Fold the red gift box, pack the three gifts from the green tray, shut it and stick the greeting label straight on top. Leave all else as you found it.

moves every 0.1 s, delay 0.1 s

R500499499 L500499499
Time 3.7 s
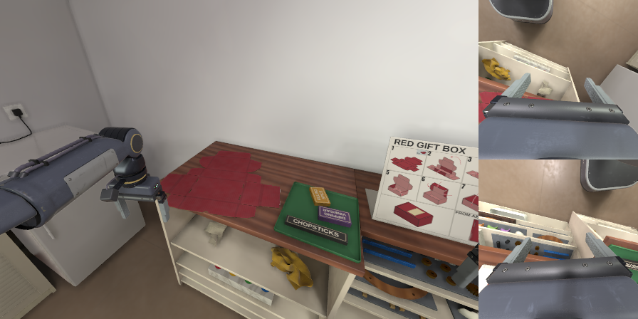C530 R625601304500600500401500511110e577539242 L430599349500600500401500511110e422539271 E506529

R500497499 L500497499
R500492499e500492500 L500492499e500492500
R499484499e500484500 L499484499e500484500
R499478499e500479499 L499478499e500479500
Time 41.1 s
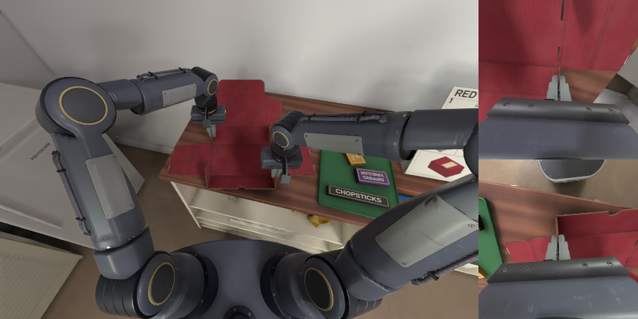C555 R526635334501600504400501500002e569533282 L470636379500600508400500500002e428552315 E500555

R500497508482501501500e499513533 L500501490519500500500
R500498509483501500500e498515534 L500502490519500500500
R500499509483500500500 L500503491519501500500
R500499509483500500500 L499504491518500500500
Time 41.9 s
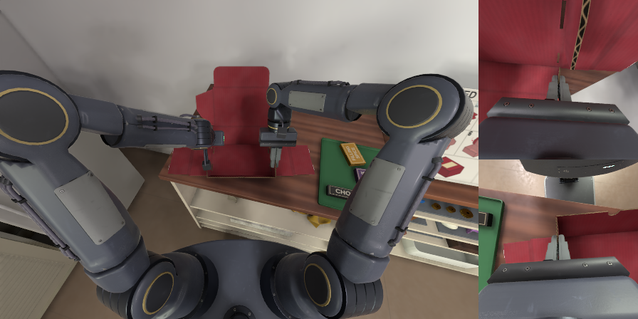C555 R526634342500589454400500500002e565546309 L470637372501579561400501501002e431536295 E500555

R500502507483500500500
R500503508482500499500
R500503508482500499500
R500503505487501500500
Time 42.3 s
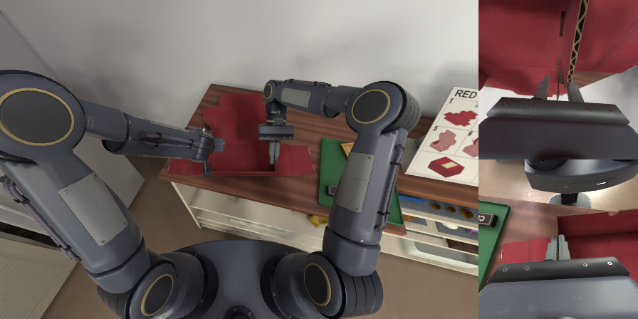C555 R526635346500572431400500500002e560560323 L470638371501575566400501501033e433535294 E500555

R500502502493500500500
hold
hold
L500502492502500500500
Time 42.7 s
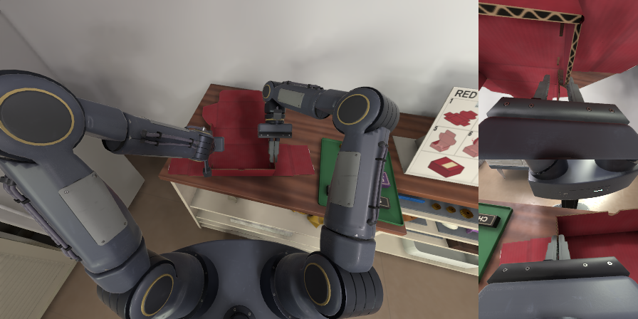C555 R526635347500568427400500500002e559563326 L470638371501575566400501501033e434535294 E500555

L500506481505500500467
L500506480505500500500
hold
L500500497
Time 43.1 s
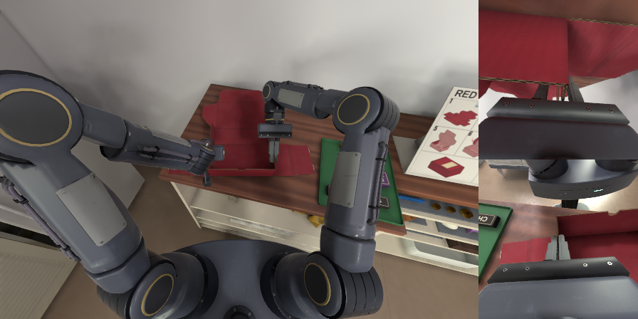C555 R526635347500568427400500500002e559563326 L470640365501572569400500501023e433535294 E500555

hold
hold
R500500498500500500534
hold
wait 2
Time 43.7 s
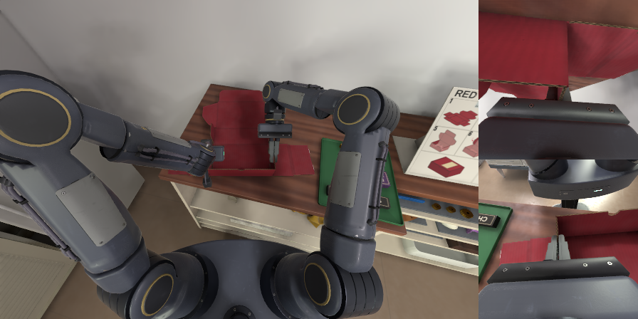C555 R526635346499568427400500500002e559563326 L470640364501572569400500501002e433535294 E500555

hold
R500500499 L500500500
hold
hold
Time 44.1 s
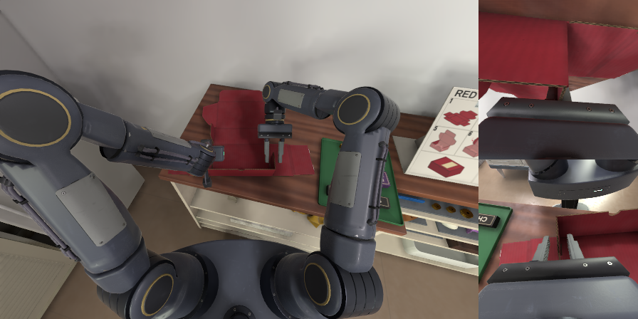C555 R526635346500568427400500500036e559563326 L470640364501572570400500501002e433535294 E500555

hold
R500500515505500499500 L500502500498500500500
R500500539512500499500 L500505501494500500500
R500501555517500500500 L500508502491500500500
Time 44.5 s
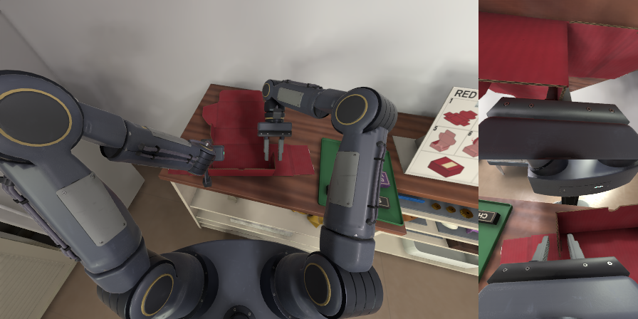C555 R526636351500571430400500500036e559564327 L470641365501573568400500501002e433535294 E500555

R501501559519500500500 L500509502491500500500
R501501554518500500500 L500509502491500500500e507502505
R501500548516500500500 L500509502492500500500e506503507
R501500532511500500500 L500506501495501500500e503503507
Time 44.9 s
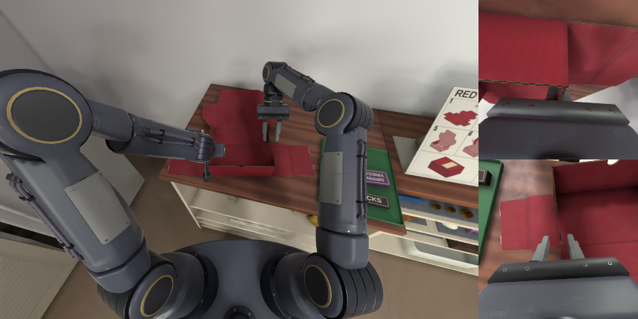C555 R526636374500586450400500500036e553570331 L470644365500583556400500500002e435536295 E500555

R500499515 L500503501
L500501501500500500500
hold
hold
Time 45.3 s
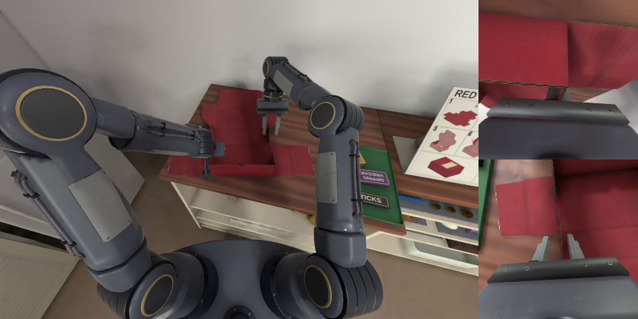C555 R526636381500590456400500501036e550573333 L470646365501585552400500501002e435536297 E500555

R500500500
R500500504
R499499507501500500500
R499499505
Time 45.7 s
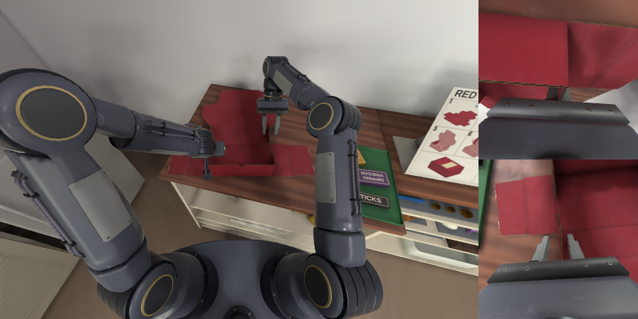C555 R526636382500590456400500501036e550574333 L470646365501585552400500501002e435536297 E500555

hold
hold
R500499500500500500464
hold
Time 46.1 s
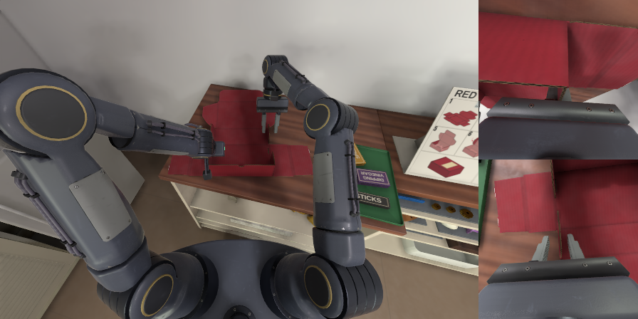C555 R526636383500590456400500501036e549575334 L470646366501585552400500501002e435536297 E500555

R500499499
hold
hold
hold
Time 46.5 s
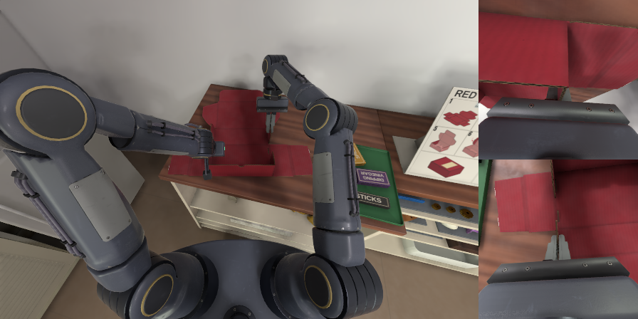C555 R526636383500590456400500500002e548575334 L470646366501585552400500501002e435536297 E500555

R500499499502500500500
R500498496508500500500
R500497492515500500500 L500500500501500500531
R500497490519500500500 L500501500
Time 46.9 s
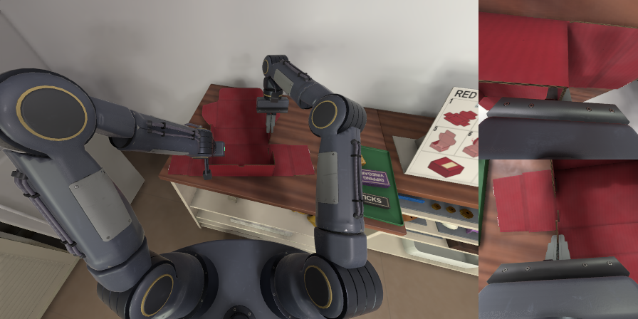C555 R526636382500593464400500500002e550571332 L470646366501585552400501501002e435536297 E500555

R500498490518500500500e521464470 L500502500
R500498490518500500500
R500499490518500500500
R500499489519500500500
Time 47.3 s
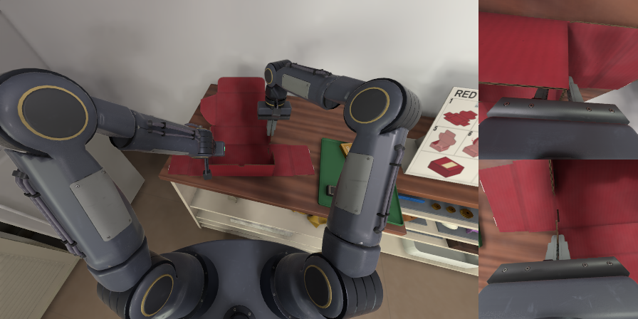C555 R526635378501600494400501501002e560551316 L470646366501585552400501501033e435537297 E500555

R500500489519499500500
R500501490518499500500
R500501490518499500500
R500502490519500500500
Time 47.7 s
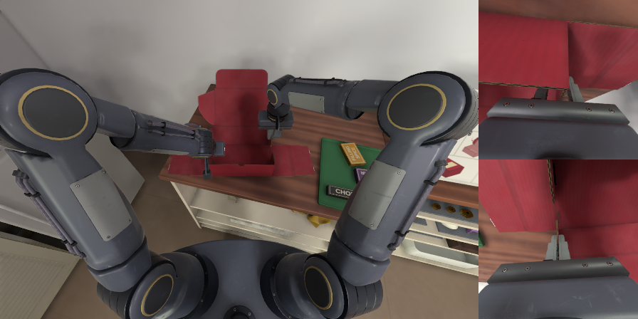C555 R526635374501598522400501501002e563541303 L470646366501585552400501501033e435537297 E500555

R500503490519500500500
R500503491518499500500
R500504492518499500500
R500504492516500500500 L499501501
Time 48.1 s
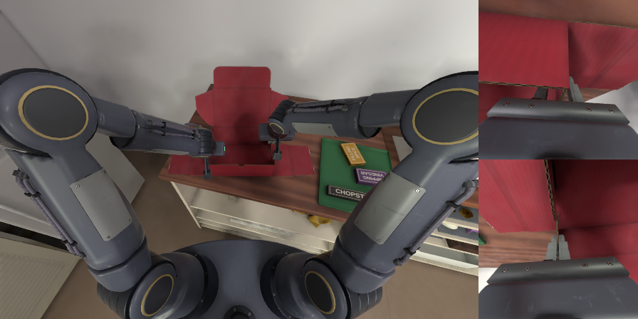C555 R526636371500589546400500500002e562536295 L470646366501585552400501501033e435537297 E500555

R500504493513500500500 L499501502
R500504494512500499500
R500505494512500499500 L499500501
R500505494512500499500
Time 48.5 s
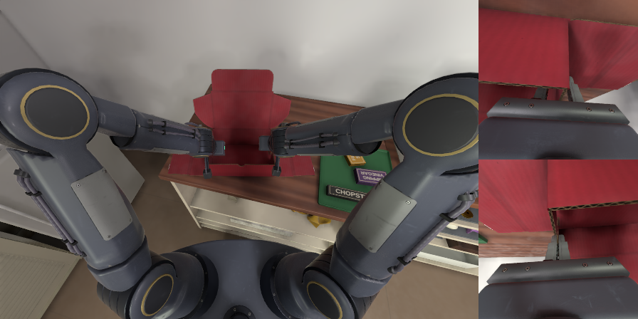C555 R526638368501576565400501501002e553532289 L470646367501585552400501501033e435537298 E500555

R499505495511500500500e507505511
R499503497
R498501499502499500500
hold
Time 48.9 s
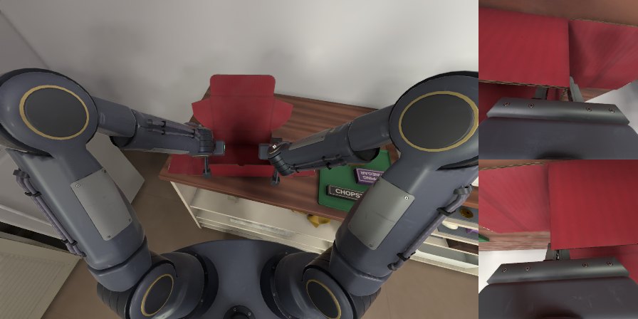C555 R526639367501569573400500501002e555534291 L470646367501585552400501501033e435537298 E500555

L499501500502499500467
hold
L500501500501500500500
hold
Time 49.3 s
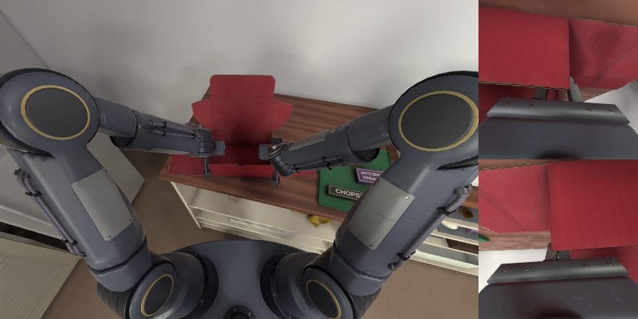C555 R526639367501568573400501501002e555534292 L470646367501585553400501500033e435537298 E500555

hold
hold
hold
hold
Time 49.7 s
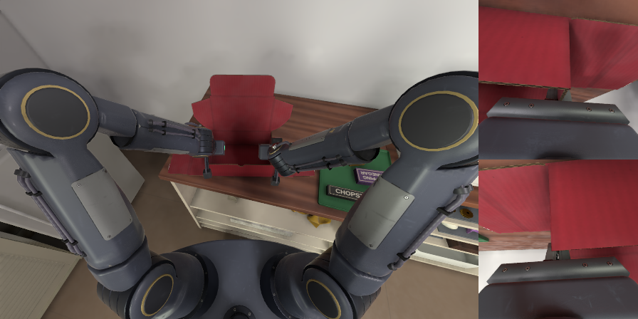C555 R526639367501568573400501501002e555534292 L470646367501585552400501501002e435537298 E500555

R499500500499499500531
hold
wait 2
R499500501500500500500
hold
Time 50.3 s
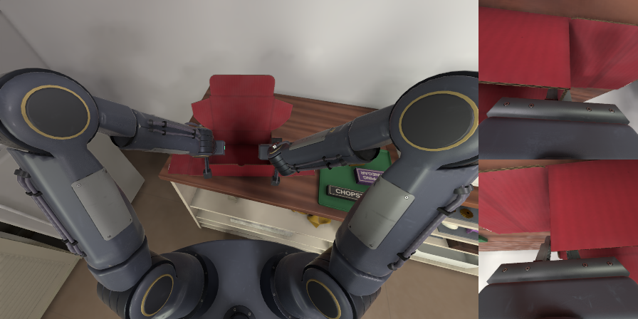C555 R526639367500569572400500500033e555534292 L470646367501585552400500501002e435537298 E500555

R501498499499500500500
R502492496495501500500
R501486493491501500500e495490477
R499482493490500500500e500491477
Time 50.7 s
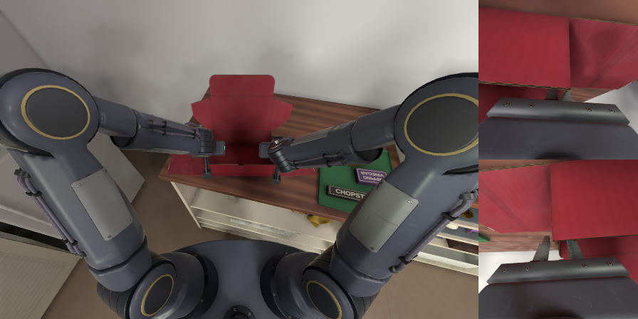C555 R526637366501572569400501501033e555533290 L470646367501585552400500500002e435537298 E500555

R500481494490500500500e512495483
R503482493488500500500e523500488
R504482490486500500467e525502491
R510483489484500500500
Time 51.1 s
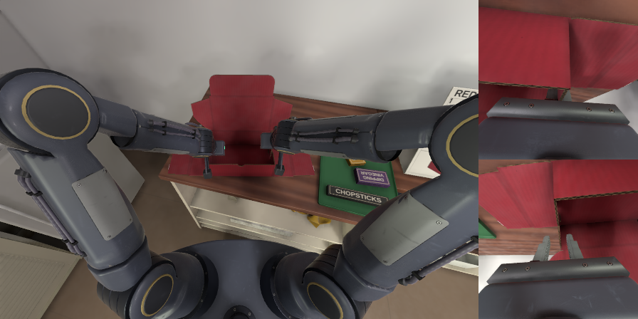C555 R527629363501583556400501501033e559530282 L470646367501585552400500500002e436537298 E500555

R519486490482499500500
R531492492481499501500
R540498493480500501500
R545508494482500500500
